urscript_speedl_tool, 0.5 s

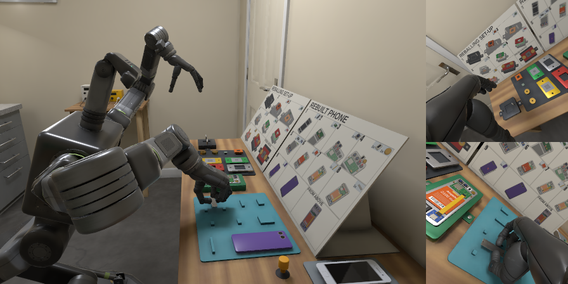R 4 403 671, 2 100 1, 99 -2 16, 3, tips 18 33 107, 19 58 108, 7 45 62, -10 43 56, -22 42 51. L -111 147 1126, 0 100 0, -99 0 -13, 96, tips 15 12 123, 21 -106 124, 4 -106 125, -13 -107 122, -28 -104 102. Base. Camera 419, 0 31 95, 100 0 0

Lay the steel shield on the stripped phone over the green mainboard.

speedl(in_tool([0.158, 0.100, -0.049, -0.02, -0.01, 0.12]), a=5) # right
rq_move(254) # right
set_thumb([0.000, 0.000, 0.000]) # right
set_index([0.000, 0.000, 0.000]) # right
set_middle([0.000, 0.000, 0.000]) # right
set_ring([0.000, 0.000, 0.000]) # right
set_little([0.000, 0.000, 0.000]) # right
speedl(in_tool([-0.001, 0.000, 0.000, 0.00, 0.00, 0.00]), a=5) # left
rq_move(0) # left
set_thumb([0.000, 0.000, 0.000]) # left
set_index([0.000, 0.000, 0.000]) # left
set_middle([0.000, 0.000, 0.000]) # left
set_ring([0.000, 0.000, 0.000]) # left
set_little([0.000, 0.000, 0.000]) # left
set_base([0.000, 0.000, 0.000])
